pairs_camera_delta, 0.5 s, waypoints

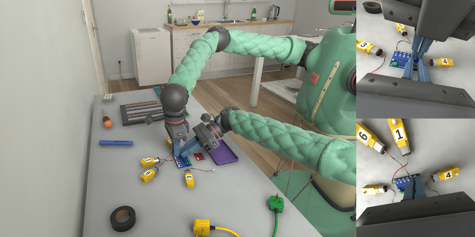R -8 117 794, 2 88 48, -28 -45 85, 5. L 19 120 805, -81 58 4, -28 -45 85, 13. Camera 507, -2 -88 -48

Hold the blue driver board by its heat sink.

R: position x=+1 y=+6 z=+3 rotation rx=+0.0 ry=-0.1 rz=+0.0 grip=-5 | L: position x=+0 y=+1 z=+1 rotation rx=+0.1 ry=+0.1 rz=-0.1 grip=-5
